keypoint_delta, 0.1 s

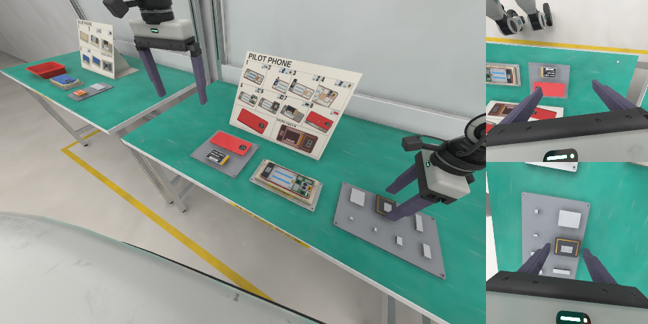R 422 419 213, 0 100 0, 51 0 86, 84. L -178 228 454, 0 100 0, -95 0 31, 128. Base. Camera 464, 0 76 65, 100 0 0

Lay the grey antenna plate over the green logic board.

R500502500 B500500500
